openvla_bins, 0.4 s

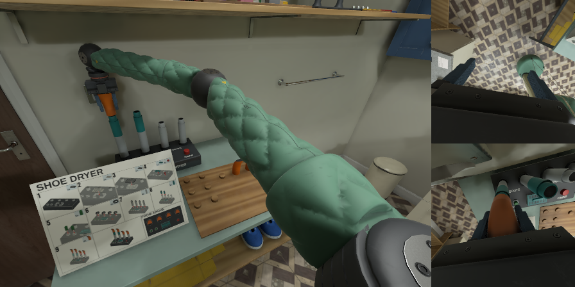R -470 -158 821, -1 84 54, 90 -23 38, 48. L -831 161 -26, 0 84 54, 81 -31 49, 110. Base. Head -35 33. Camera 667, 1 -84 -54

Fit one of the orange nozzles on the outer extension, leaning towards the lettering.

128 140 136 128 128 128 90 128 128 128 128 128 128 255 128 128 128 128 128
